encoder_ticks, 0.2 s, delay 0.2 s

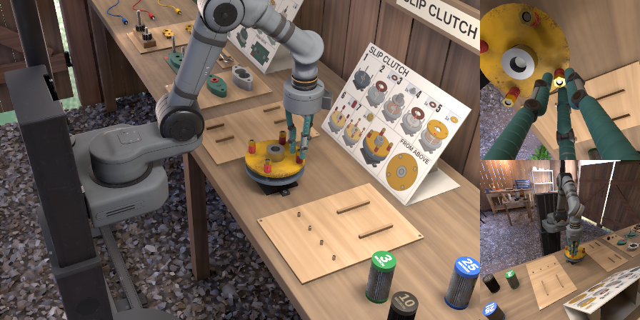R joints 3 9 15 115 -16 58 45, 523 -69 118, 1 0 -100, 95 32 1, 24. Torso joints 748. Base. Camera -142 -1132 1027, 33 72 -60, 91 -42 -1
2078,2148,2219,3354,1871,2708,2556,24,748,0,0,2048

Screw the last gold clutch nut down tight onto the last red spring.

2166,2018,2216,3357,1876,2707,2008,24,748,0,0,2048
